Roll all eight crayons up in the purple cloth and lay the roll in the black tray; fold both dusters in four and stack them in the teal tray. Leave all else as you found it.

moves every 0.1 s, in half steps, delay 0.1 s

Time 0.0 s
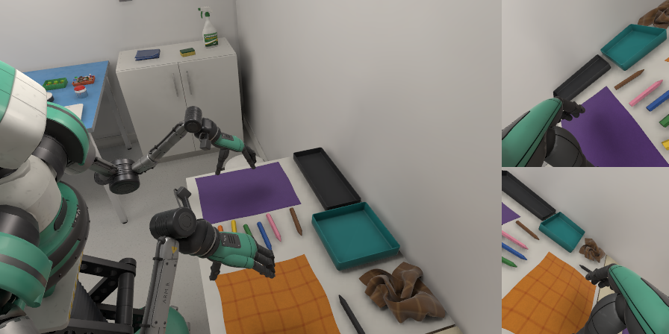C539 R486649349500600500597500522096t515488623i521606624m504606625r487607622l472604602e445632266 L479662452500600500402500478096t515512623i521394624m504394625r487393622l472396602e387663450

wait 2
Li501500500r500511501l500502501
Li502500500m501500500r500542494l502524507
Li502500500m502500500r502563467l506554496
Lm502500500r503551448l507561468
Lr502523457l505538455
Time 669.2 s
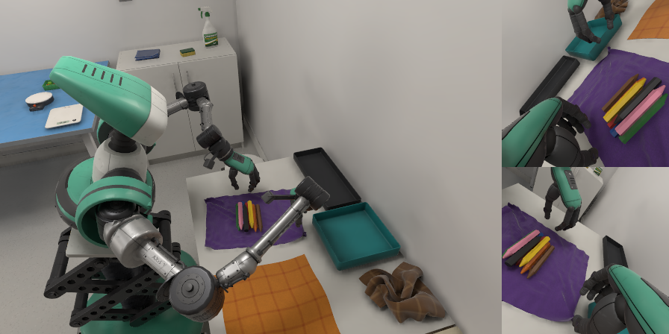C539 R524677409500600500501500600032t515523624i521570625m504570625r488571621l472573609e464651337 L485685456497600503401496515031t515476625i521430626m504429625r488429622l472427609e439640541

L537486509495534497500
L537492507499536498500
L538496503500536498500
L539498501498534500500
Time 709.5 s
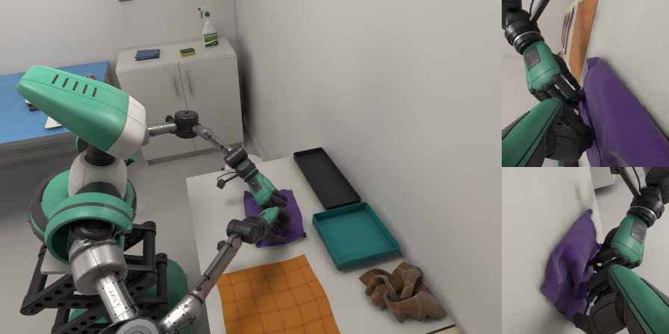C539 R513694409564576506496496600024t515527624i521566625m504565625r487565621l472567609e439656313 L512694436564577506482506598000t514456623i521452625m506451626r488453622l473451609e428661524

R514492501 L505482514t502513501i500486500m499488500r500485501l499484500
R514492501 L505482514t501515502i500486501r500490499l500488500
R514494501 L503482513i500490500m500491500r500492499l500492500
R514494501i500501500m500501500r500501500l500501500 L505484515t500503501i500499500m500497500r500498499l501499500
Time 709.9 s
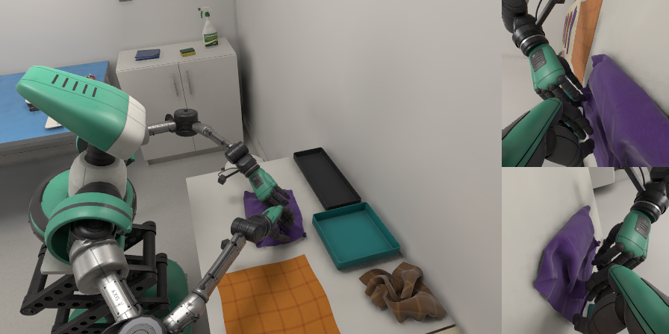C539 R516692409564577506496496600028t515525624i521568625m504568625r487569622l472571609e441656314 L513690439564577506482507598010t515466624i521440625m504441625r488439622l472437610e428659525

R514490501501500506500 L510488519500500510500t500505500i500496500m500494500r500494500l501495500
R512486501499500514500 L515490524498500518500t500507500i500493500m500493500r500493500l500492500
R512484501498500516500 L516488526497500522500
R512484501498500516500 L516490526496498524500
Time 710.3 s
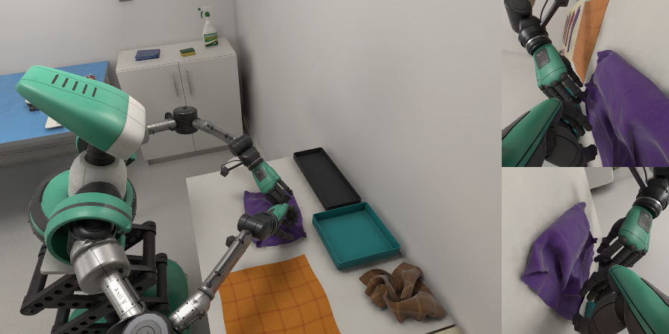C539 R519691409560580505496496600029t515525624i521569625m504569625r487570622l472572609e443656316 L515688443559581506482506598025t515473625i521433626m504433625r487433622l473431610e428657525

R512484501498500516500 L516490527496498524500
R512484501498500518500 L516490526499498522500
R512484501498500518500 L516490526499498522500
R512482501498502516500 L516490527496498524500
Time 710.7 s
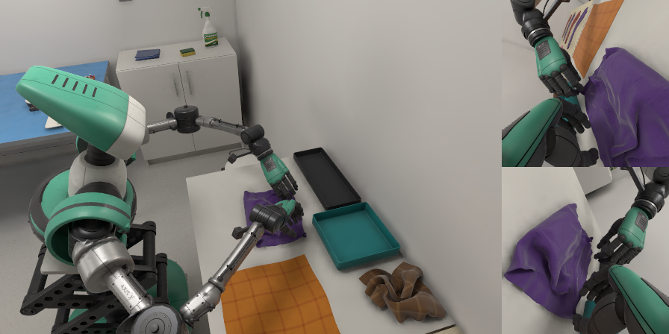C539 R521688410549587504497497600029t515525624i521569625m504569625r487570622l472572609e448656320 L518686449544590504480505598032t515477625i521430625m504430625r487429622l472427609e431654522

R512484503498502516500 L514490526497498522500
R512484503498500516500 L516490527499498522500
R512484501498500516500 L516490527499498522500
R512484501499500514500 L515492524497500522500
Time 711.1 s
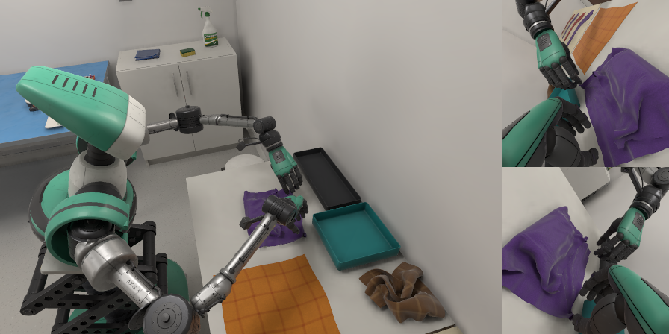C539 R524685410538593503498498600029t515525624i521569625m504569625r487570622l472572609e453656325 L521684454527596503478504597032t515477625i521430625m504430625r487429622l472427609e434652517

R506492501500500510500 L508496516499500514500
R502496500
hold
hold
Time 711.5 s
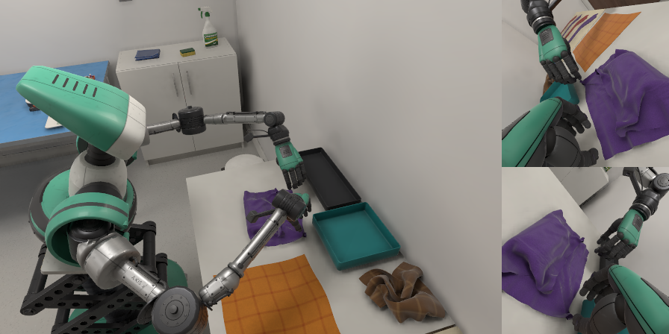C539 R525683410531595503498498600029t515525624i521569625m504569625r487570622l472572609e455655329 L523683458517599501477503597032t515477625i521430625m504430625r487429622l472427609e437651513

R504506499501500496500t500501500i500498500m500498500r500498500l500498500 L504506499500498502500
R509512496500500492500t500505500i500497500m500499500 L509514498501498506500
R512514495500500492500t500501500i500499500m500498500 L509516496500498508500
R512512495500500492500t500506499i500497499m500498500 L509514496500498508500
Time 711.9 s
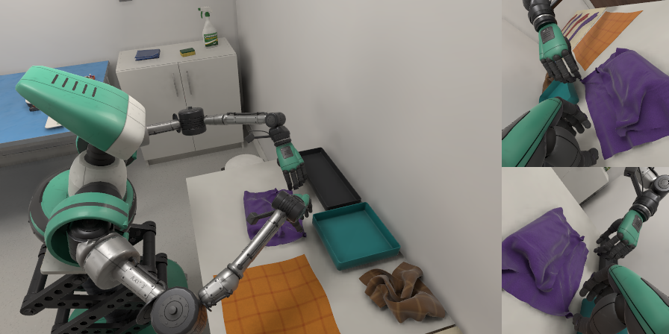C539 R526684410532595503498497600028t515525624i521568625m504568625r487569622l472571609e455656328 L524684458516599501476502597032t515477625i521430625m504430625r487429622l472427609e438651511

R511512496502500492500t500499500i500501500m500499500e497498495 L509516496500498508500
R511514496502500492500i500501500 L509516496500498508500
R511512496500500492500t500497501 L509516496498498508500
R509512496500500492500 L509514496499498506500
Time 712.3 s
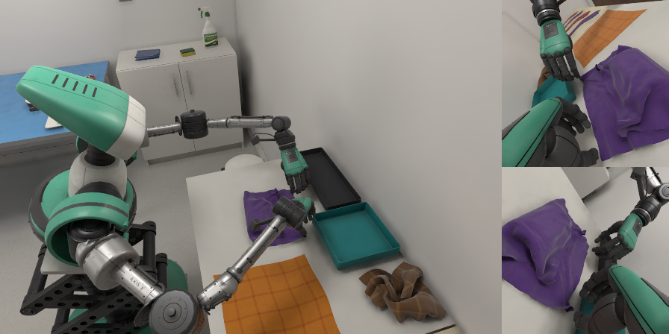C539 R529687409538592504497497600023t515529624i521566625m504567625r487568622l472570609e454656327 L526688457509600501475501597032t515477625i521430625m504430625r487429622l472427609e440651505

R505506497 L504508499501498504500
hold
R500498500
hold
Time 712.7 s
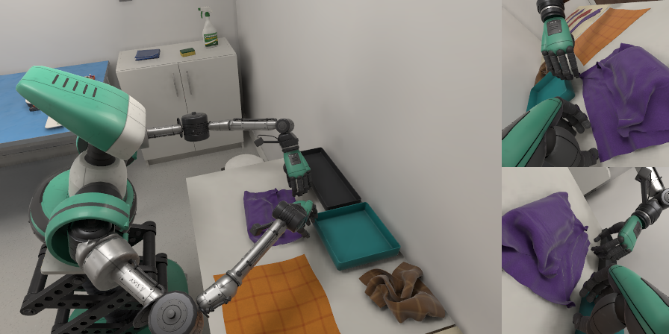C539 R531689408542591504497497600026t515526624i521567625m504567625r487568622l472570609e454657327 L527690457505600501474500596032t515477625i521430625m504430625r487429622l472427609e442651501

R500502500 L500500500
R500506500 L499506498
R498510500 L499512498500500502500
R498514500 L498514500499500504500
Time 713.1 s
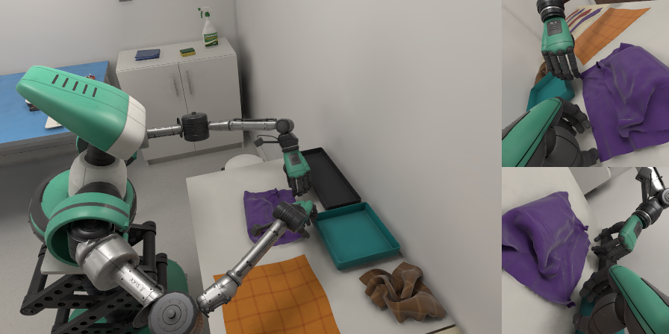C539 R531689408542591504497497600026t515526624i521567625m504567625r487568622l472570609e454657327 L527691456505600501474500596032t515477625i521430625m504430625r487429622l472427609e442651501

R500514500 L498512500499500504500
R500514500 L498512501499500504500
R498514501 L498514500
R498514500 L498514500500500502500
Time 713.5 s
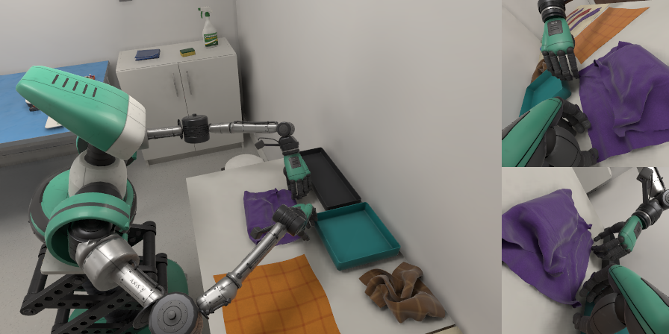C539 R531692408542591504497497600026t515526624i521567625m504567625r487568622l472570609e453658327 L526694456502600501474500596032t515477625i521430625m504430625r487429622l472427609e442652499

R500512500 L496512499499500504500
R500508500 L496510499
Lt502500500
L500510500500500500500
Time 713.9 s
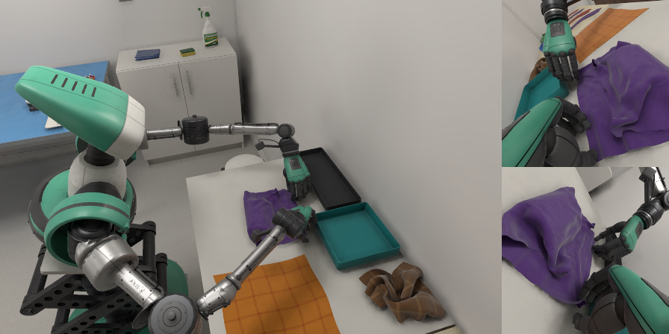C539 R531695408542591504497497600026t515526624i521567625m504567625r487568622l472569609e453659327 L526695456500600500473500596032t513477624i521430625m504430625r487429622l472427609e442653498

Rl501501500
Rl502501500 Lt503499500
Rm500501500 Lt503496500i500502500m500502500r500502500l500503500
Lt503490498i500504499m500503499r500506500l500506500
Rt500502500i500498500m500498500r500498500l501498500 L500510498t503479495i500509498m500505498
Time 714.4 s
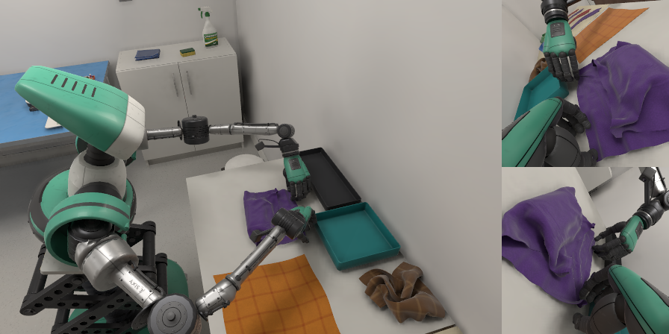C539 R531695408543590504497497600026t515526624i521567625m504567625r487568622l472570609e453659326 L526695456501600500474500596032t514477624i521431625m504430625r487430622l472427610e442653498

Rt500504499i500499500m500499500r500495500l500495500 Lt503472491i500513497m500507498r500504500l501504500
Rt501511497i500496499m500497499r500495500 L502508499i500511497m500506498r500503500l501503500
Rt501518495i500492498m500496499r500496500l501495500 Li500508498m500506499r500503500l500504500
Rt501517495i500491498m501495499l501497500 L502504499t501491496i499508498m500505499r500504500l500504500
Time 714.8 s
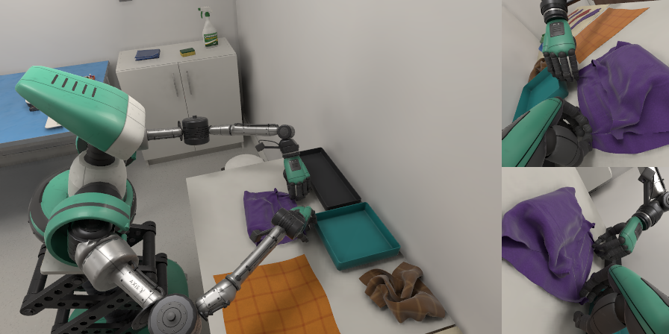C539 R530695408543590504497497600020t515531623i521566625m504566625r487564622l472567609e453659326 L526696455500600500474500596000t517455619i521441623m504438623r487436622l473434610e442653498

Rt502516494i500491497m501495498 Ll500503500
Rt502514494i499491497m500494498r500498500l500497500 L501506496t501490496i499509498m500503500r500503500l500503500
Rr500497500 L501506496t501489495i500510497m500502500r500503500l500503500
L501506496t502488495i500510497m500502500r500503500l500503500
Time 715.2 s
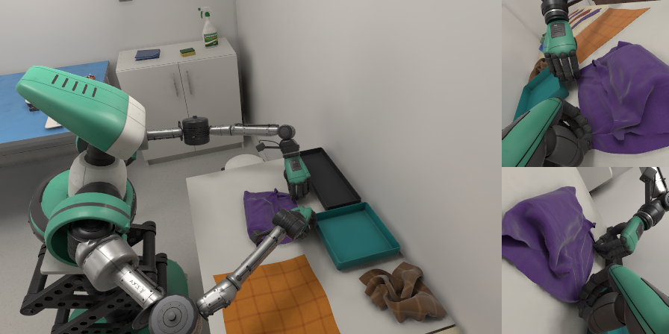C539 R531695408542591504497497600000t516545619i521559623m505560623r487562622l473564609e453659326 L526696455500600500474500596000t516454619i521441623m504442622r487440622l472438610e442653497

Rt502512495i500489497m500497500r500497500l500498500 L501506496t502487495i499511497m500502500r500503500l500503500
Rl500498500 L501506496i499511497m500502500
Rt502513494i500488496r500498500l500498500 Lt502486494m500502500r500502500
Rt502514494i499487496m500497500r500498500l500497500 Lt502485494i500513496m500503500r500502500l500502500
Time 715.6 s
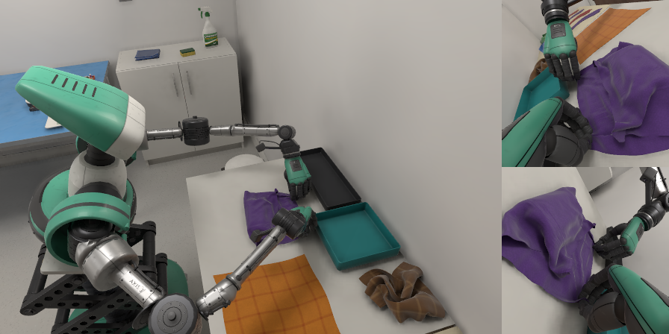C539 R531695408542591504497497600000t516547620i521559624m504556623r487558622l472560609e453659327 L526695454500600500474500596000t516455620i521442624m504445622r487443622l472442610e443653496

Rr500498500 Lt502485493r500502500
Rm501496499r500498500 Lt502484493r500502500l500502500
Rt503515493i499485495r500498500l500498500 Lt502484493i498514495m500503499r500502500l500502500
Rm500496499r500498500 Lr500502500
Rm500495498 Lt503484492i499515494l500502500
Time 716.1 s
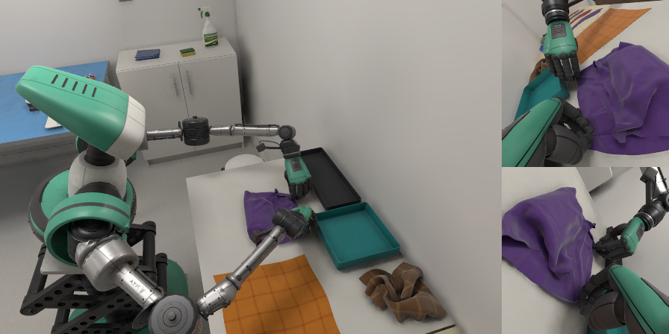C539 R531695408542591504497497600000t516547620i521559625m504555624r487555622l472557609e453659327 L527695454500600500473501596000t516454620i522443625m504447623r487446622l472444610e443652496

Rt503516492i499484494r500498500l500499500 Lt503483492m500503499r500502500
Rl500499500 Lr500501500
Rt503517492
hold
R502502500
Rm500495498l501499500
hold
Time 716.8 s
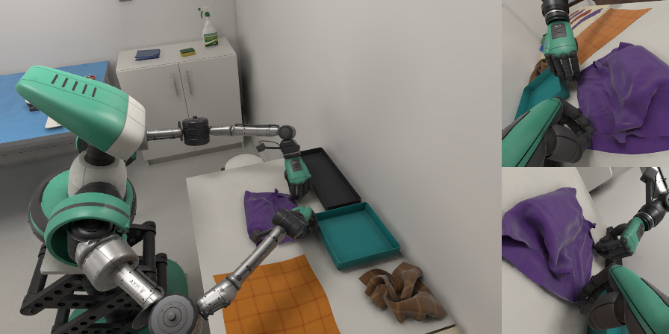C539 R531695408542591504497497600000t515548621i520559625m504555624r487552622l472555609e453659327 L527695454500600499473501596000t515452620i523443625m504448623r487448622l472446610e443652496

R500500500
Ri500483494m501495498
Rr500499500
hold
Rt501512495i499487495m500498499l500499500
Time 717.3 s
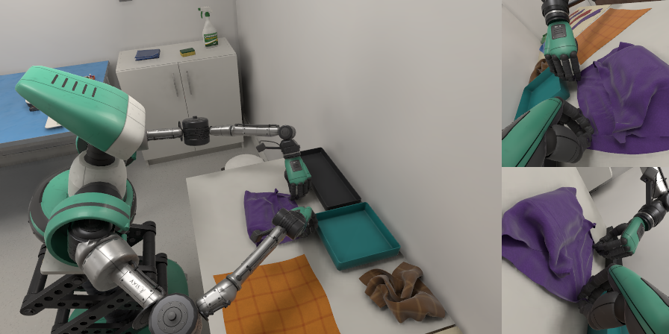C539 R531695408542591504497497600000t516547621i522559626m504553623r487552622l473554609e453659327 L527695454500600499473501596000t515452620i523443625m504448623r487448622l472446610e443652496

Rt501503499i499491497m500502501
R500496500 L500504502
R498490500t501504499m500501501r500499500 L497498503
R499484498t501503499 L497490503e498490510
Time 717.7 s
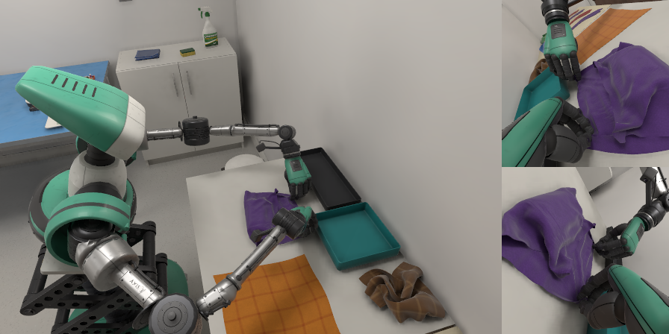C539 R531695408542591504497497600000t515548621i522559626m504552623r487551622l473553609e453659327 L527695454500600500474500596000t515452620i523443625m504448623r487448622l472446610e443652496

R497484497 L495484503m500503499l500501500
R496488499 L496484501r500501500
Li497515494
hold
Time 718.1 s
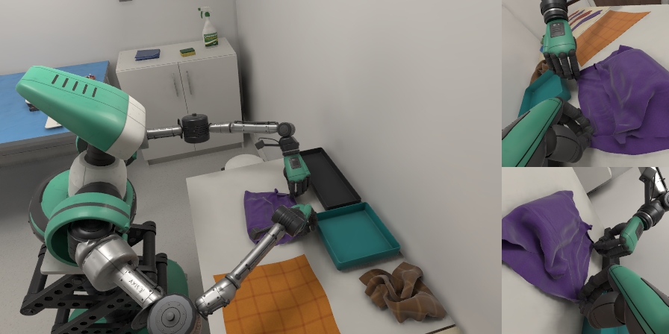C539 R530692408542591504497497600000t515548621i522559626m504552624r487550622l473553609e453658326 L526692454500600500474500596000t515451620i523443625m504448623r487449622l472447610e442651498

hold
L500500500i499516494m501504498
hold
R496492501501500504500 L496490501t504484492
R494480501500500510500 L491480502500502500500
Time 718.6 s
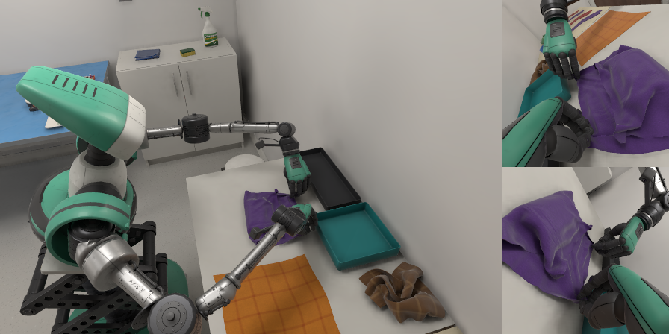C539 R530692408542591504497497600000t515548621i522559626m504552624r487550622l473553609e453658326 L526693454500600500474500596000t514452620i522443625m504448623r487449622l472447610e442651498

R492474500499500514500 L489472502500504500500
R490474500498500516500 L487470501
R487474501498500516500 L487472501500502500500
R487474501498500516500 L485472501500504500500
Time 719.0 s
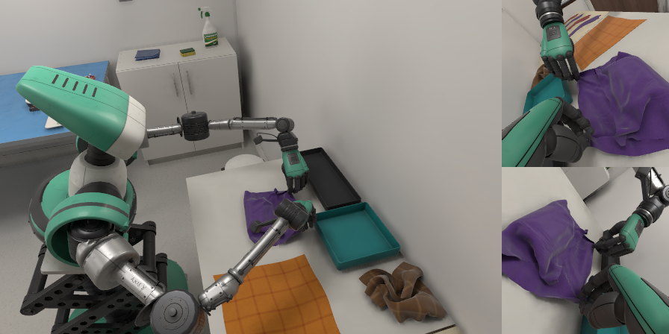C539 R528688408533594503498498600000t515548621i522559626m504552624r487550622l473553609e455656328 L524687455500600500475500597000t515452620i522443625m504448623r487449622l472447610e442649501

R485476501498500516500 L484474500499504504500
R484474500498500516500 L481474502498500508500
R480476499498500518500 L480476499500500508500
R478476499498500518500 L478476499500500510500
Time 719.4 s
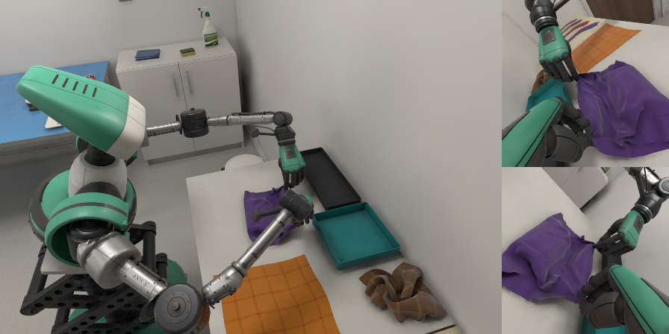C539 R525682408522598502498498600000t515548621i522559626m504552624r487550622l473553609e457654330 L520682455498600499477500597000t515452620i522443625m504448623r487449622l472447610e441648503

R480478499498500518500 L476476498500500510500
R479478501498500518500e506484508 L476478498500500510500
R477480501498500518500 L477484501498500510500
R478486499498500518500 L475486500498500508500
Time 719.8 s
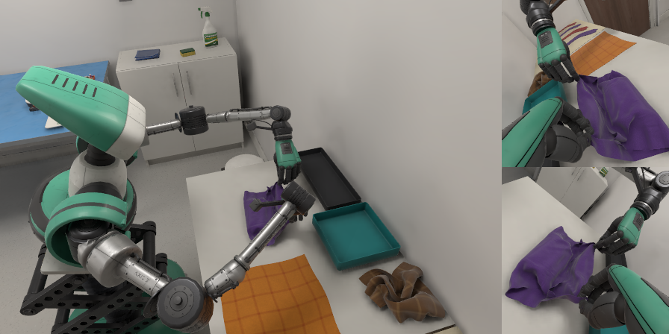C539 R519677408508600501498499600000t515548621i522559626m504552624r487550622l473553609e458652332 L515677454491600499477498597000t515452620i522443625m504448623r487449622l472447610e440646505

R478490499498500516500 L476490498500500508500l501501500e495494513
R476490498498500516500 L475490500500500510500e495492511
R476490498498500516500 L475490500500500510500
R478492499498500516500 L476492498500500510500
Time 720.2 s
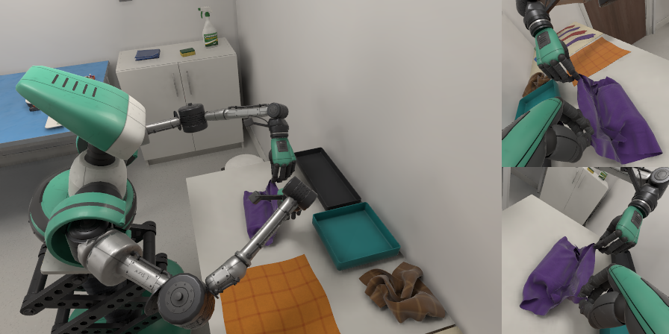C539 R514675408495600499498501600000t515548621i522559626m504552624r487550622l473553609e459650333 L510674454484599499477498597000t515452620i522443625m504448623r487449622l473448610e439645508

R478492499498500516500 L476492498500500510500
R476492498498500516500 L476492498498500510500
R484494500499500512500 L482494500499500506500
R492496500
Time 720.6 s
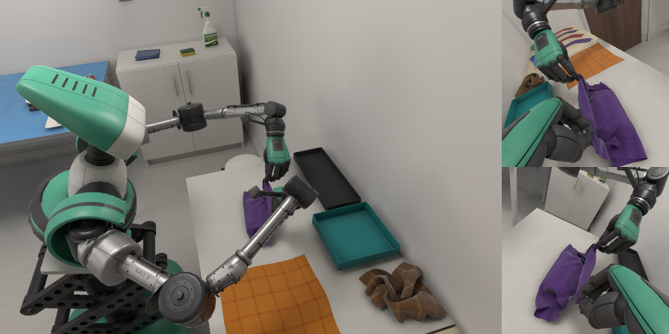C539 R509673407485599498498501600000t515548621i522559626m504552624r487550622l473553609e459650333 L505673454478597498477497597000t515451620i522443625m504448623r487449622l473448610e438645510

hold
hold
hold
hold
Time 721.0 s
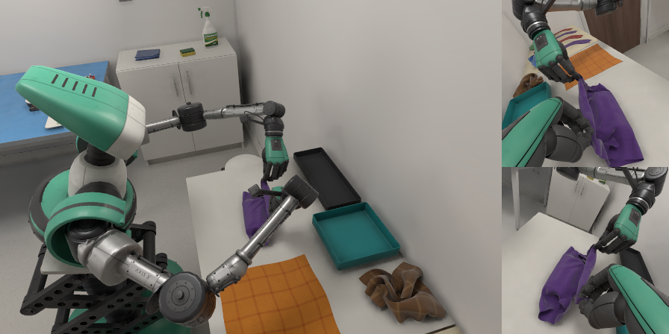C539 R507673407481598498498501600000t515548621i522559626m504552624r487550622l473553609e459650334 L503673454476597498477496597000t515451620i522443625m504448623r487449622l473448610e438646511

hold
R498496500 L498494500
R498492500 L496490499
R496488499 L496488499
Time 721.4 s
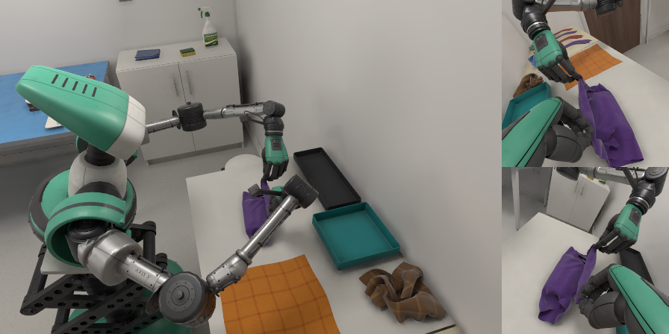C539 R507672407481598498498501600000t515548621i522559626m504552624r487550622l473553609e459650334 L503672454476597498477496597000t515451620i522443625m504448623r487449622l473448610e438645511

R496488501 L496488501
R496488501 L496488501
R496490499 L496488499
R496490499 L496488499
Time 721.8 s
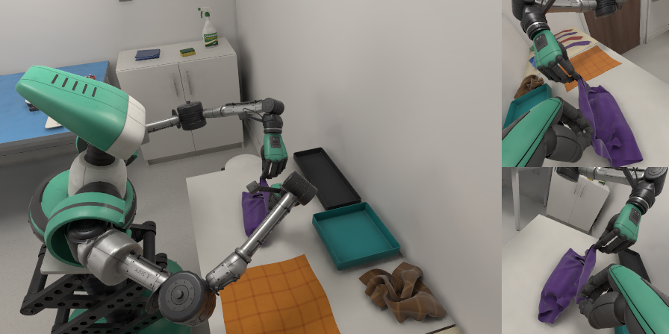C539 R507670408481598498498501600000t515548621i522559626m504552624r487550622l473553609e459649334 L502670454476597498477496597000t515451620i522443625m504448623r487449622l473448610e438645511

R496490499 L496490499
R496488501 L496490499
R496488499 L498490501
L498492501
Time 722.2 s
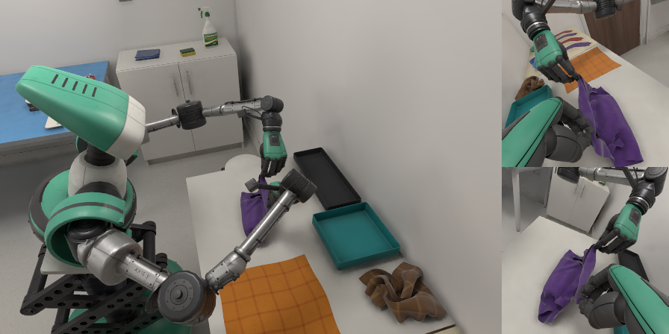C539 R506668407481598498498501600000t515548621i522559626m504552624r487550622l473553609e459649334 L501668454476597498477496597000t515451620i522443625m504448623r487449622l473448610e438644511

hold
hold
hold
hold
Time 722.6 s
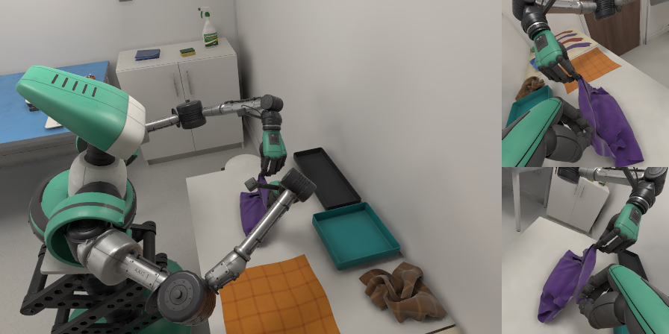C539 R506667407481598498498501600000t515548621i522559626m504552624r487550622l473553609e459649333 L501667454476597498477497597000t515451620i522443625m504448623r487449622l473448610e438643511

hold
R508506502500500498500 L508506500501500496500
R516512502501500496500 L516512500500500492500
R518514500501500496500 L518514500500500492500
R518514500499500494500 L518512500500500492500
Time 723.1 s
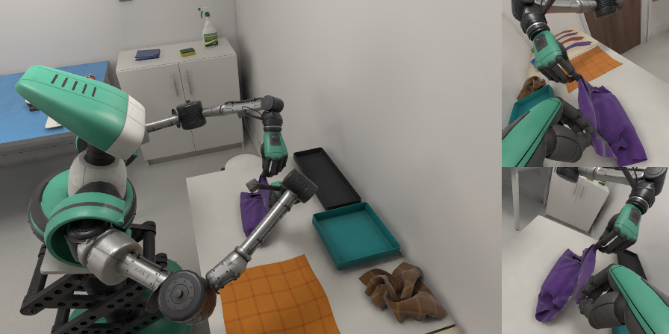C539 R508669407482598499498501600000t515548621i522559626m504552624r487550622l473553609e460649334 L503668454479598498477497597000t515451620i522443625m504448623r487449622l473448610e438644511

R520516501499500494500 L518514500500500490500
R520518501501500494500 L518516500500500490500
R520518503500500490500 L520518501503500488500
R522520503502500484500 L522520501501500488500
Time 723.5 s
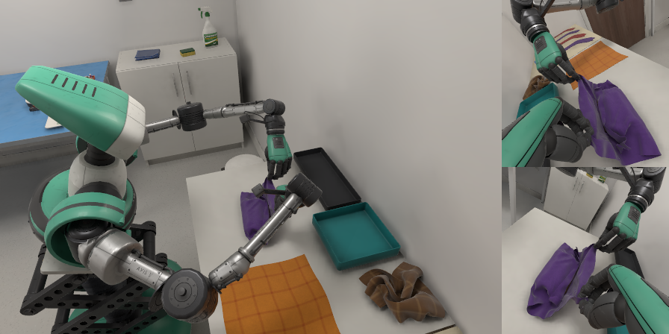C539 R512673408486599499498501600000t515548621i522559626m504552624r487550622l473553609e461650336 L508672454485599498477498597000t515451620i522443625m504448623r487449622l473448610e438645510

R522522503502500482500 L522522503501500488500
R522524501502500482500 L522524501501500488500e500504500
R522524501503500480500 L524524502501500486500
R522526501503500480500 L524524504501500486500
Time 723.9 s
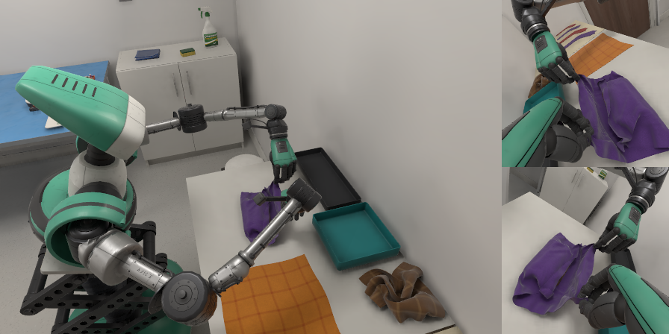C539 R518678408498600500498500600000t515548621i522559626m504552624r487550622l473553609e460652335 L513677455494600499477499597000t515451620i522443625m504448623r487449622l473448610e438647510

R520528501501500480500e491504486 L522528503501500488500
R520530503501500478500 L522530501501500486500
R518530502504500476500 L520532501501500486500
R516530502504500476500 L518530502501500486500
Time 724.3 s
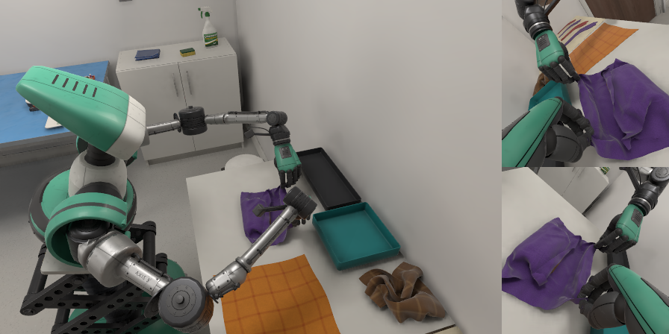C539 R523684409514599501498499600000t515548621i522559626m504552624r487550622l473553609e458654332 L519683455504600500477501597000t515451620i522443625m504448623r487449622l473448610e438650509

R514530501503500480500 L516530502501500488500
R512528501502500482500 L512528501500500490500
R510528500500500482500 L510524500500500490500
R508524500500500482500 L508522500500500490500
